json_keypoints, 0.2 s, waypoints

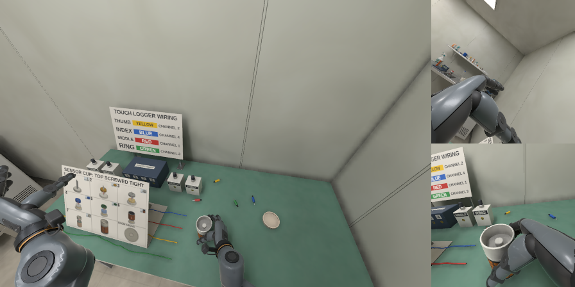R 410 -3 58, 37 60 -71, 86 -52 0, 85, tips 17 -6 124, 28 95 124, 6 97 125, -13 40 66. L 429 387 469, 99 12 -3, 10 -92 -38, 96, tips 17 13 122, 29 -106 123, 6 -107 125, -18 -107 121. Base. Camera 134 -11 778, 75 -10 -65, -13 -99 0
{"right": {"points": [365.8, -75.4, 143.0, 364.9, 23.9, 57.5, 454.9, -30.7, 57.9], "thumb": [16.7, -5.5, 123.8], "index": [28.0, 95.2, 124.5], "middle": [5.6, 97.2, 124.5], "ring": [-13.1, 39.9, 66.2]}, "left": {"points": [309.7, 372.3, 473.1, 434.4, 333.3, 446.8, 423.1, 439.8, 491.3], "thumb": [16.8, 12.6, 122.0], "index": [29.1, -105.9, 123.5], "middle": [5.6, -106.9, 124.6], "ring": [-18.0, -107.0, 121.0]}, "base": [0.0, 0.0, 0.000]}

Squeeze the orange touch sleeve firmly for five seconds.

{"right": {"points": [365.9, -75.5, 143.1, 367.4, 22.4, 57.5, 452.7, -29.4, 58.0], "thumb": [16.7, -4.4, 123.8], "index": [27.0, 89.5, 124.4], "middle": [5.6, 92.4, 124.5], "ring": [-13.3, 40.2, 65.7]}, "base": [0.1, -0.1, 0.000]}
